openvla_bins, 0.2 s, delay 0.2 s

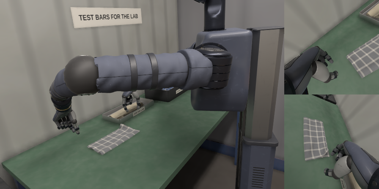R -53 75 1125, 20 94 28, -96 24 -14, 29, tips 15 16 125, 15 78 125, 7 43 74, -10 40 66, -21 39 60. L -291 156 886, 33 90 29, 66 0 -76, 16, tips 15 -25 124, 15 -69 125, 6 -43 74, -10 -40 66, -22 -39 59. Base. Camera 530, -9 -95 -31

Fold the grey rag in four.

126 139 125 126 106 125 77 128 128 128 128 128 128 128 128 128 128 128 128 128 128 128 128 128 128 128 128 128 42 128 128 128 128 128 128 128 128 128 128 128 128 128 128 128 128 128 128
